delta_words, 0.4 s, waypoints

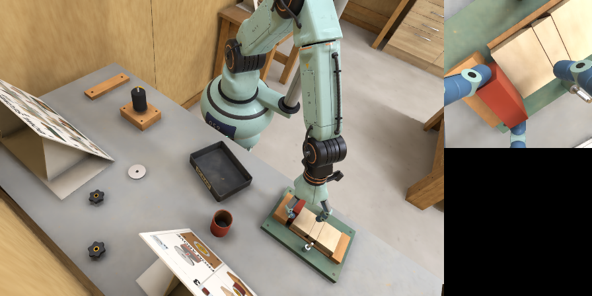R 355 673 331, 18 97 -14, -15 -12 -98, 67, tips 0 -38 147, 41 24 146, -34 19 147. Base. Camera 1609, 12 77 62, 99 -16 0

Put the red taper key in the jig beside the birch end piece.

R right 1 down 5 tipaway 0 close 1t500499500i501501500m500500501 B500500500
